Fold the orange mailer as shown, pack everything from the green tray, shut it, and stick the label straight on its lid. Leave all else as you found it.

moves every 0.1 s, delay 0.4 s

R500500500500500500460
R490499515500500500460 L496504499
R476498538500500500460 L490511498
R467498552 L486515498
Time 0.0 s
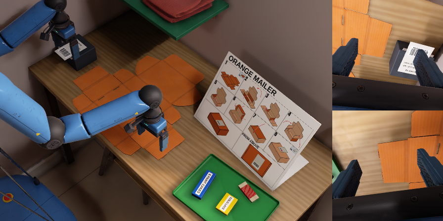C551 R487819472500600500425500566094e413768443 L403799562500600500425500566094e337764523

R464498555 L485517498
R464498555501500500460 L486516498
R465499555501500500460 L487516498
R466499555501500501460 L486516497
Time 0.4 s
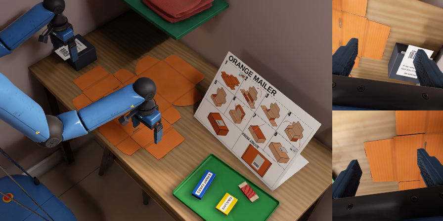C551 R480819483500600500425500566089e411768445 L400802561500600500425500566094e335765522

R465499556500500501462 L486517497
R465498556 L486517498
R465498556 L486516498
R474498541501500500500 L490511498
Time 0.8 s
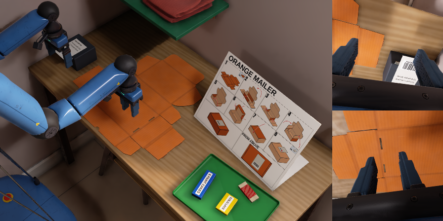C551 R464818507501600500425501566031e406768451 L394810560500600500425500566094e329768519

R489499517 L496505499
hold
R501500499
hold
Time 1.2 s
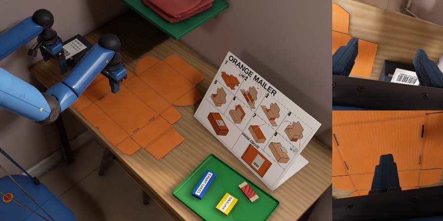C551 R449818531500600499425501566000e405765463 L388817559500600500425500566094e323770516

R500499500
B501499500
B504494498
B510484495
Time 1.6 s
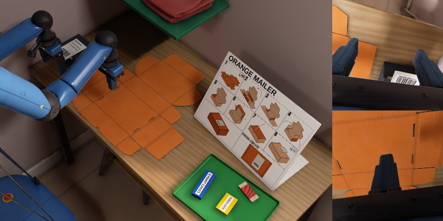C551 R447818533500600500425500566000e404764465 L388818559500600500425500566094e322771515

B517472493
B523462491
B527455488
B530451487
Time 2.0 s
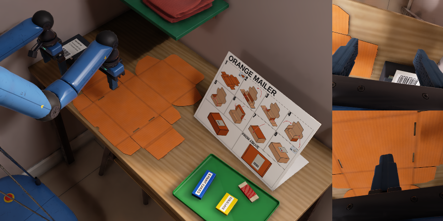C551 R449817532501600500425501567000e406764465 L389818559500600500425500567094e323771515

B531449487
B531450487
B529453487
B525459489
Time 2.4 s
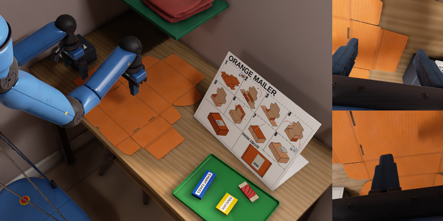C551 R473818524500600500428500569000e424764459 L414818553500600500428500569094e342771512

B521466491
B515475493
B508486496
hold
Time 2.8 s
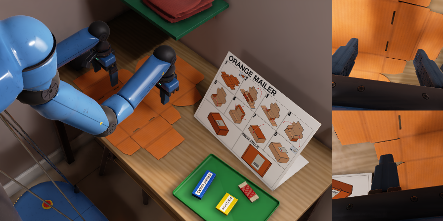C551 R500818514500600500430500572000e450764451 L443818545500600500430500572094e370771507

hold
hold
hold
hold
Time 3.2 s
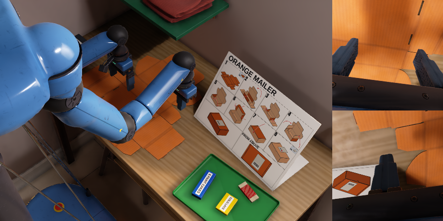C551 R513818509500600500432500573000e463764446 L456818540499600500431499573094e385771503

hold
hold
hold
hold
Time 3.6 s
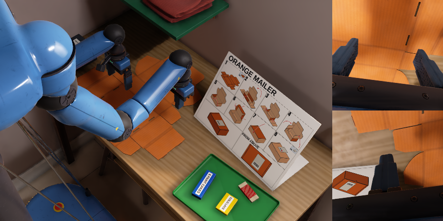C551 R511817509500600500432500573000e462764446 L454818541500600500431500573094e384771503

R498520501 L498520501
R499541501 L498541501
R499548501 L498548501
R499543502 L498544501
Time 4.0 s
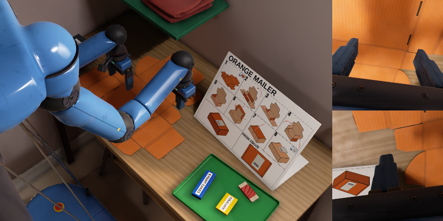C551 R512818509500600500432500573000e463764446 L454818541500600500431500573094e385771503

R498527501 L498526501
L499508500
hold
hold
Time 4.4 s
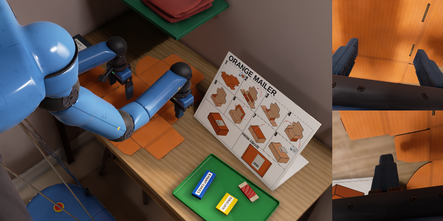C551 R511834510500600499432500573000e463764447 L453834541500600500431500573094e384771503

R500500500500499500500
hold
R500500500500500500500
L501499500
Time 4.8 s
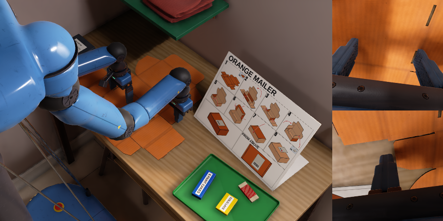C551 R510838510500600500432500573000e463763448 L453839541500600500431500573094e384771503

hold
hold
hold
R501506500 L500508500
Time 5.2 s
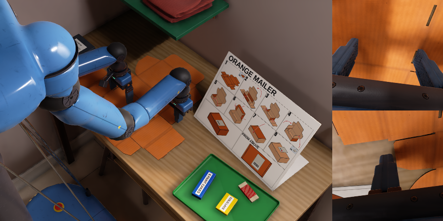C551 R511839510500600500431500573000e463763448 L453839541500600500431500573094e384771503

R501511501 L500516500500499500500
R500508500 L499517499
L500514499
L500508500
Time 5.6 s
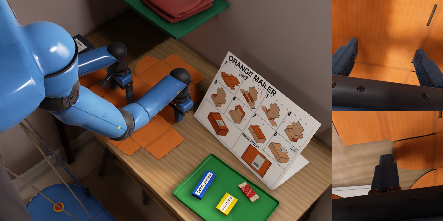C551 R511839510500600500431500573000e463763448 L453839541500600500431500573094e384771503

hold
hold
hold
hold
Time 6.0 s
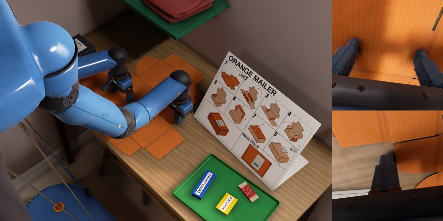C551 R510841510500600500431500573000e464762448 L453844541500600500431500572094e385771503

hold
R502500502
hold
hold
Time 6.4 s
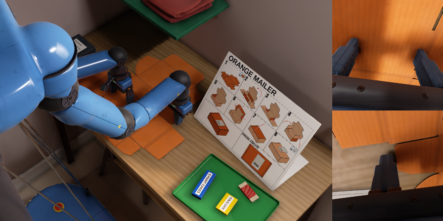C551 R510842510500600500431500573000e464763448 L453844541500600500431500572094e385771504

hold
R500502501
R499503502
R500507503
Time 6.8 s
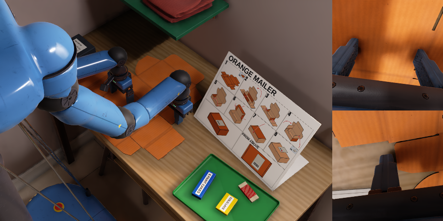C551 R511841510500600500431500573000e464762449 L453844541500600500431500572094e385771504

R500510503
R498507504
R497502506
R497500506
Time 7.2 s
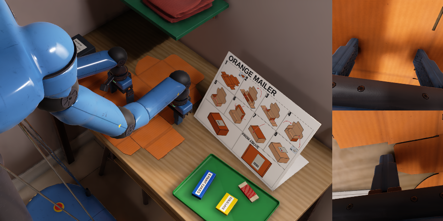C551 R510842510500600500431500573000e464762449 L453844541500600500431500572094e385771504

R496499506
R496494506
R495488506 L500508499
R494484507501499501500
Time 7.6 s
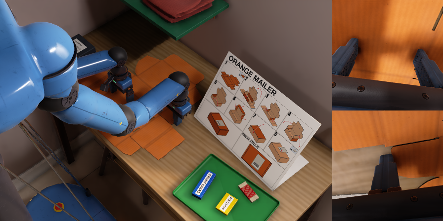C551 R510845511501600499431501573000e465761450 L453844541500600500431500572094e385771504

R492483508
R490482511
R487482514
R483483518
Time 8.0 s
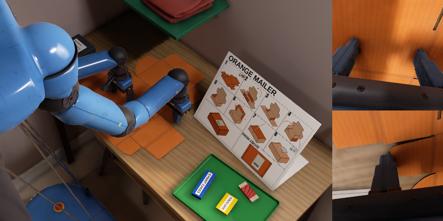C551 R509841512501600499431501573000e464762450 L454844541500600500431500572094e385771504

R480486521
R479492523
R479498523
R479504523502500503500
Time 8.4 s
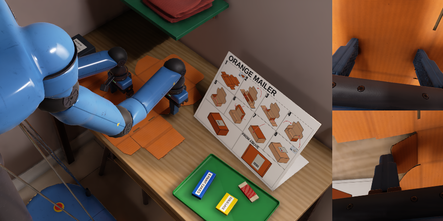C551 R506831516501600499431501572000e462762450 L454844541500600500431500572094e385771504

R479510523504500505500
R481516521506500506500
R483520518507500506500
R488523514507500506500
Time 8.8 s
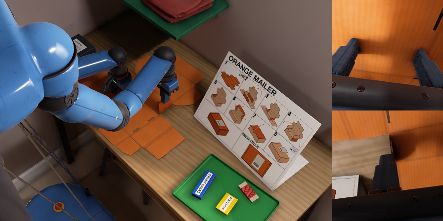C551 R496827525500600500431500572000e460761454 L454844541500600500431500572094e385771504

R491524510506500506500
R495522506506500506500
R498518504505500505500
R500511502503500503500
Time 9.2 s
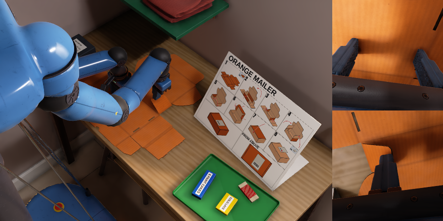C551 R488834534492599509432487572000e459759458 L454844541500600500431500572094e385771504

hold
hold
R504488497495500496500
R508473492491500492500
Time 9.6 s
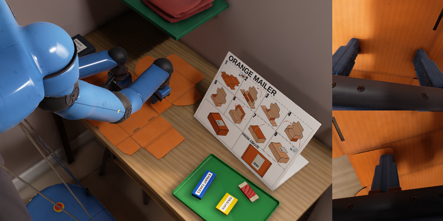C551 R486842536484597517433477571000e461758459 L454844541500600500431500572094e385771504

R515468484489499489500
R518473475488498489500
R500485466492493493500
R479496461497486497500
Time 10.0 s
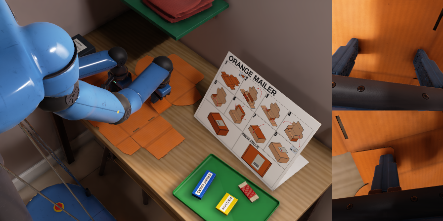C551 R487838535488598513432482571000e461758459 L454844541500600500431500572094e385771504

R470502461498482499500
R470503466499481500500
R473504473499482500500
R475505478499482500500
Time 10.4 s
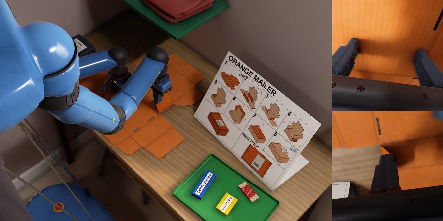C551 R489828522500600501425499567000e456763453 L454844541500600500431500572094e385771504

R476506480499481501500
R476506479499481501500
R477505480500481500500
R477505480500481500500
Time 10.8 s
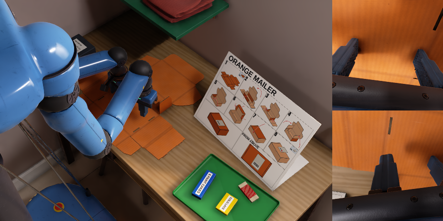C551 R476829508501600500410501543000e447771436 L454844541500600500431500572094e385771504

R477506481500482501500
R476506483499482501500
R476506488499482500500
R477507494500482500500
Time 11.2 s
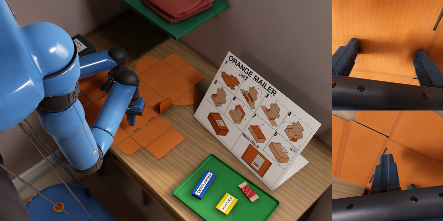C551 R466832499501600501401501515000e441773425 L454844541500600500431500572094e385771504

R477507496500481501500
R477507496500481501500
R477506497500482500500
R477506497500482500500
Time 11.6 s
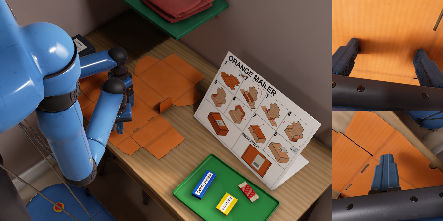C551 R455834492501600500401501487000e438774415 L454844541500600500431500572094e385771504

R480508500500482501500
R484509503500482501500
R486509506500481500500
R488509506500482500500
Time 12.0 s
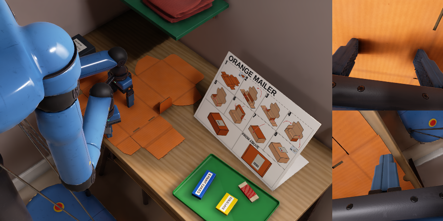C551 R444837490501600500409501460000e437774411 L454844541500600500431500572094e385771504

R494505504500490501500
R499501502500497501500
hold
hold
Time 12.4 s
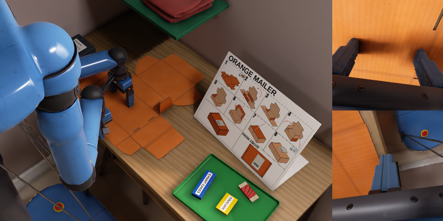C551 R437840491501600501424501435000e437774411 L454844541500600500431500572094e385771504

R502507502 L498510500
R503513503 L498511501
R505510505 L498513501
R506504506 L498514501
R506501506
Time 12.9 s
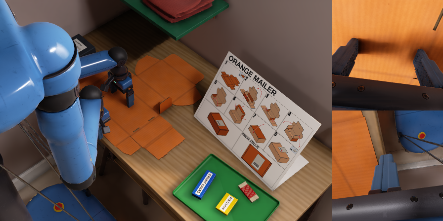C551 R436841492500600501428500431000e437774412 L454844541500600500431500572094e385771504

R505499506
R504495505
R504489505 L498515500
R506484507
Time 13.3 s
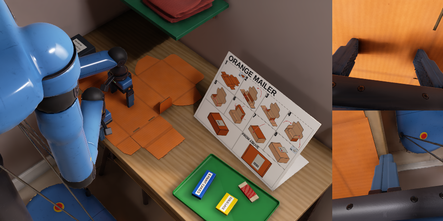C551 R437845493500600501428501431000e437774414 L454844541500600500431500572094e385770504

R508480509
R511478512
R512480514
R510488512
